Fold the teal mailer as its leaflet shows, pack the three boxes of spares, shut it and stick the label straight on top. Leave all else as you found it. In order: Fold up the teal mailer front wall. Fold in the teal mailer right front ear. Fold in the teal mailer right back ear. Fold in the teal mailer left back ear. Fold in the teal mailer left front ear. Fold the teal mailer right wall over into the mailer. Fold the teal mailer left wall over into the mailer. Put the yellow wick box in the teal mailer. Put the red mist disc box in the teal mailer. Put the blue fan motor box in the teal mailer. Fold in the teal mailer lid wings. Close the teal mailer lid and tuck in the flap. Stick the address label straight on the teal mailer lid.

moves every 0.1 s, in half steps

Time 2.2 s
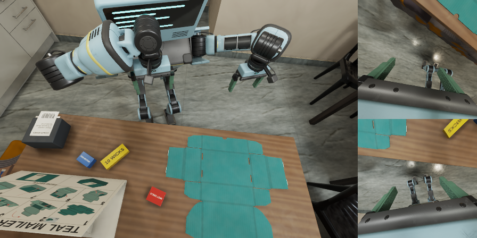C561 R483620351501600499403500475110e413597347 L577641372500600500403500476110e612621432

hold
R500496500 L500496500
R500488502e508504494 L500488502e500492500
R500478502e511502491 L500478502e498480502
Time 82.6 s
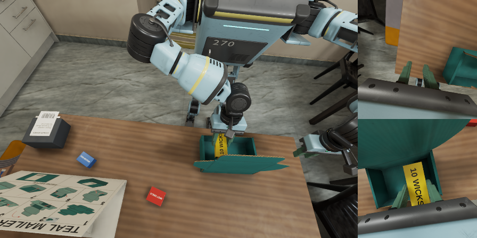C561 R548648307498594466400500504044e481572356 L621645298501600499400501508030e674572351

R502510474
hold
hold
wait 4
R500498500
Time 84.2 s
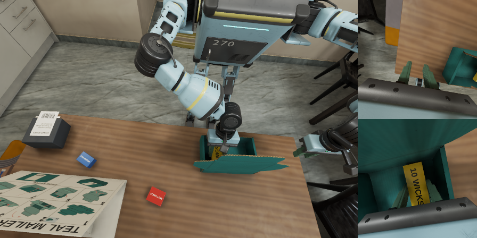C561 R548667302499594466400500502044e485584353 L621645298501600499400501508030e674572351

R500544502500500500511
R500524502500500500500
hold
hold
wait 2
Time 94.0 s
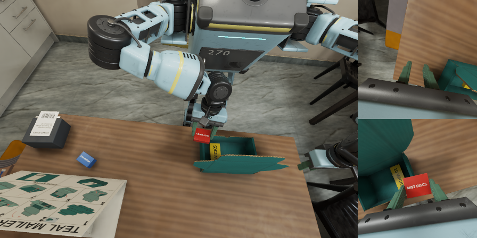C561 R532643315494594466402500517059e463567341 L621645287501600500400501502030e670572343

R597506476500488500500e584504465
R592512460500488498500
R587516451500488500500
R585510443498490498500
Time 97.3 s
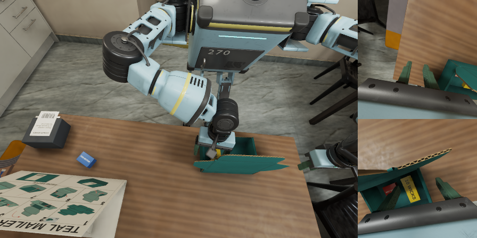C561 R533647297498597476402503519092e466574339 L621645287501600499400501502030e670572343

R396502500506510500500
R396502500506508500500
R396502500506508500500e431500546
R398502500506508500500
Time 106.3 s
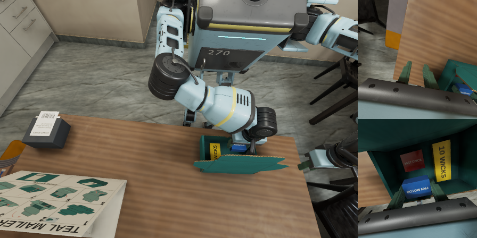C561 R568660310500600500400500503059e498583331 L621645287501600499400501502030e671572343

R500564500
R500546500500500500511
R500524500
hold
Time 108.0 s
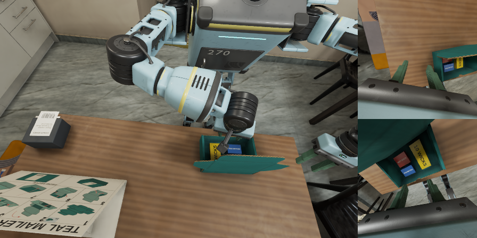C561 R551633311522597511407517533050e471574336 L614636287473595483412483544048e681574351

R444456503515528481500e420494535 L486482501487524515500
R444456503515530483500 L486482501487522515500e517506515
R444456505515528483500 L486482501487522515500e515504515
R442454503515528481500 L486480499487524515500
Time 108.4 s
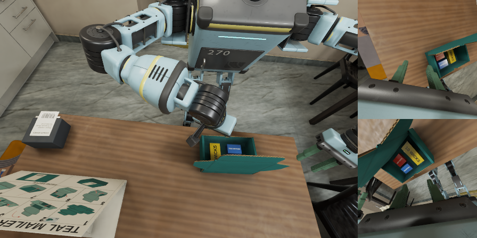C561 R539623312538591515420525554050e455573345 L611632287460589479423479560048e685576355

R442458505515528481500 L486484499487524515500
R444458503515528481500 L488484499487524515500
R444458499515528481500 L486482501487524515500
R446462495515528481500 L486482501489524513500
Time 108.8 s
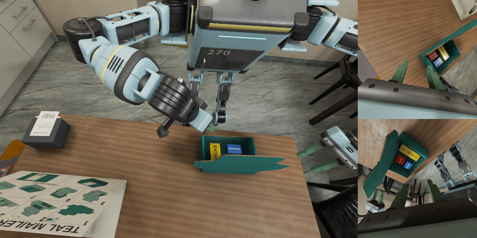C561 R526614313554583515437528573050e441575355 L608628287447582479438478575048e687579357

R445474481517528483500 L486482499489524513500
R448488465517528483500 L486482499487524515500
R451504445517528483500 L486484501487524515500
R454518429517526483500 L486482501487524515500
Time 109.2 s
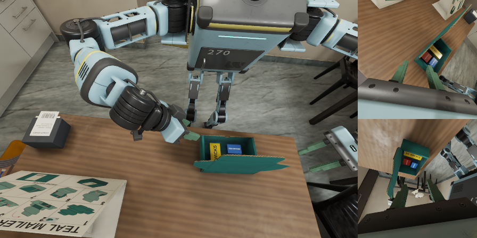C561 R515612304567573512458525587050e435579361 L605624287435574483455480587048e688583357

R455526419517526483500e511524483 L486482499487524515500
R457530412517526485500e521522475 L488484499487524515500e498512496
R457530412517526485500e526524470 L486482501487524515500
R459530414517526483500e532526468 L486480501487524515500
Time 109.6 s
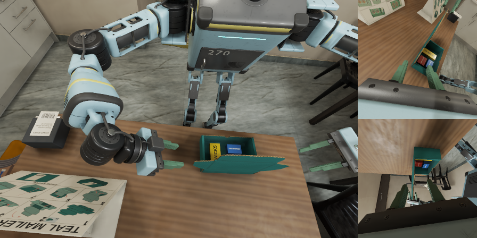C561 R506617287577564508476518595050e439585356 L602620287426566487471485594048e688586357

R463536416519526485500 L486484501489524513500
R475538423519526485500 L486482499487524513500
R513548443519526485500 L486484499487524515500
R550554467517522487500 L482484501487524515500
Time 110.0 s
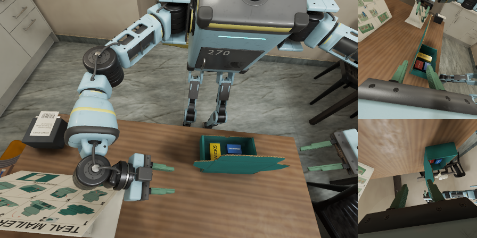C561 R504627271585552500498503600050e448592348 L599616286417556497492493599048e686589354

R578546495512514493500 L472490500489522513500
R587532515 L464496496491518511500
R573520520500502500500 L460504496494512506500
R549512517 L466510496
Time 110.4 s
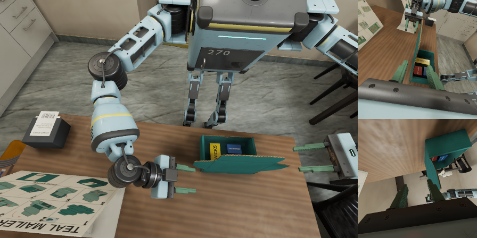C561 R520634273586550498503499600050e450597347 L591616286414550504504499600048e681593349

R525506509 L478508497
R508502504
hold
hold
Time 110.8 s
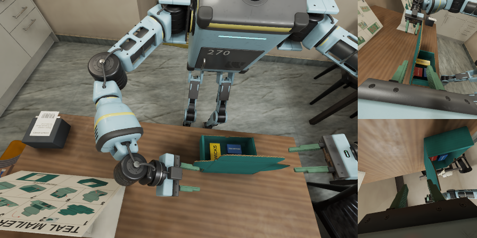C561 R522634274586550498503500600050e450597347 L589617286414550504504499600048e679594348

R500500506 L480512499500500500494
R503500510 L458524501500498500488e485504487
R502500508e494492502 L448530501e479506483
L450528499498500500494e477510483
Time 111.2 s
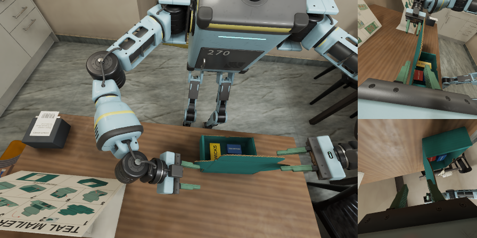C561 R523634275586550498503500600050e448597348 L581621286414550503503499600030e676595346

L450530499e475514483
L456530499500498500500e477514485
L472516500e485506491
L490504501e496500496
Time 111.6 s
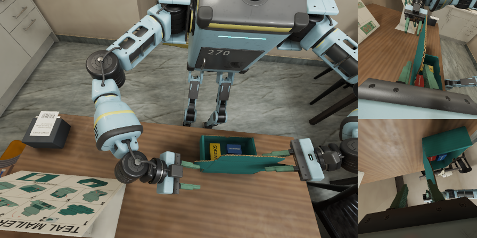C561 R522634275586550498503500600050e448596348 L573626286414550503503499600030e672597343

L500500500
L502500500500500500470
hold
hold
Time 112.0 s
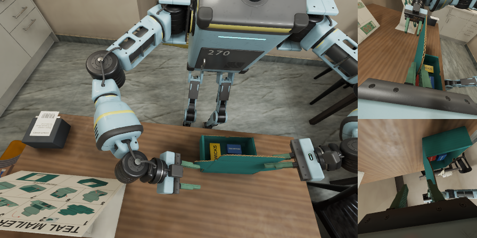C561 R523634275586550498503500600050e448596348 L573626286413550503503499600003e672597342

hold
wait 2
R500500502
R500500508
R501500518
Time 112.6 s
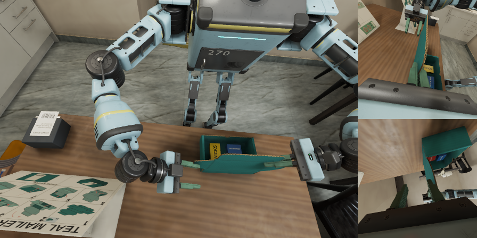C561 R523634276586550498503500600050e448596348 L573626286413550503503499600003e672597342

R502500526
R504500530
R510500531
R516500531
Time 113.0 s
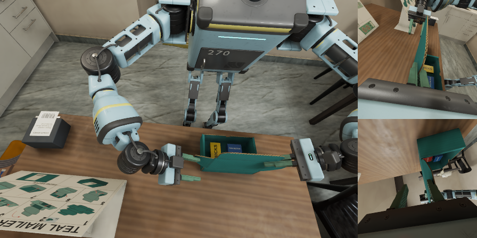C561 R523634282586550498503500600049e443596352 L573626286414550504504499600003e671597342

R522500529
R528500524
R533500518
R535500514500498498497
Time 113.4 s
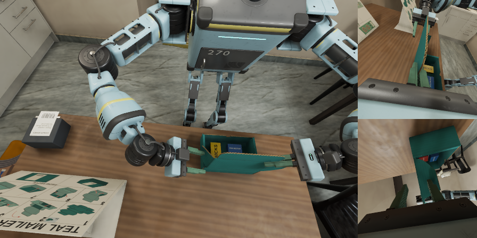C561 R528634287586550498503500600050e441596354 L573626286414550504504499600003e671597342

R537500518
R537500522500500500495e502490498
R535500514
R534498500500500500491
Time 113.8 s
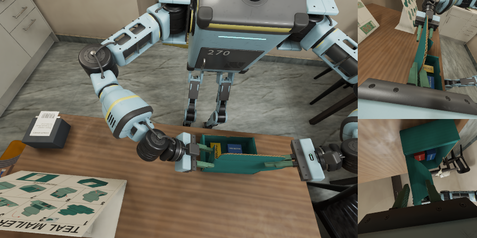C561 R536634291587550499502500600042e443595352 L573626286414550503503499600003e672597342

R532500492
R529500490500500500488
R525500486
R523500489500500500478
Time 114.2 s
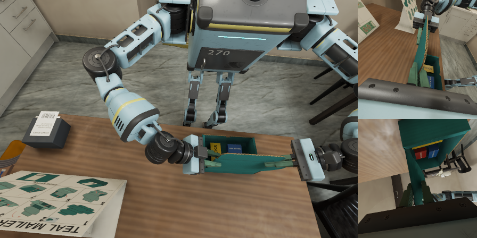C561 R541634289586550499502499600021e447595349 L573626286414550503503499600003e672597343

R515500489
R510500497
R508500500
hold
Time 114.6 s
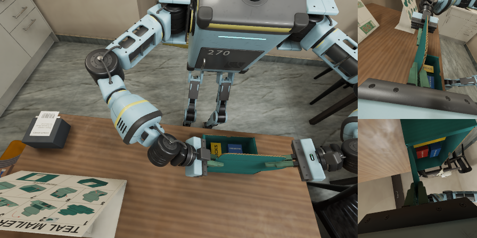C561 R543634287586550498502500600006e448595348 L574626286414550503503499600003e672597343

hold
hold
hold
L494500500498498500527
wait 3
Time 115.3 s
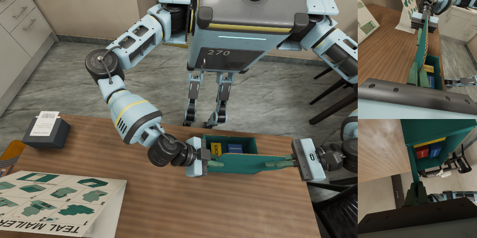C561 R543634287586550498502500600006e448595348 L574626286414550503503500600003e672597343

hold
hold
L500500498
hold
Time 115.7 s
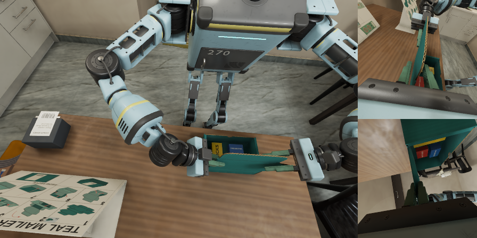C561 R544634287586550498502500600006e448595348 L573626286414550503503500600030e672597343

L520490499500500500521
L556470499
L577460487
L578468467e515486509
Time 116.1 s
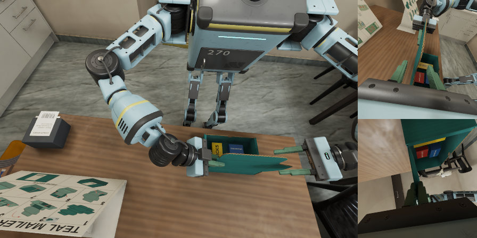C561 R544634287586550498502500600006e448595348 L583621285414550502503500600051e676595346

L561494450e492494492
L539528444e473512480
R500500498 L523560455e471528482
L515586481e484540495
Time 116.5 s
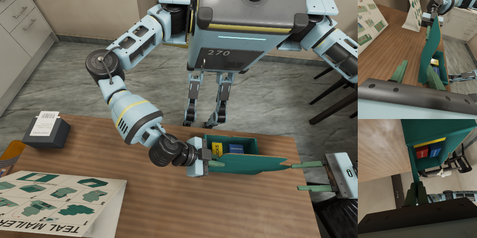C561 R544634287587550498502499600006e448595348 L593626274414550503503500600051e672597343

L510574503e500532506
L505538516
L501508522
L498500528
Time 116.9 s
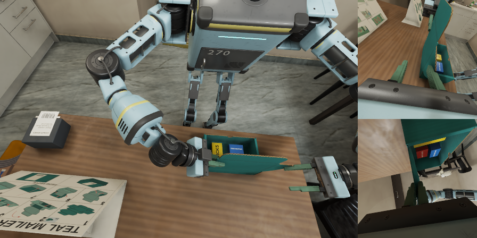C561 R544634287586550499502500600006e449595348 L594636276414550502503500600050e674602345

L492500533
L488500533
L482500531
L476500528
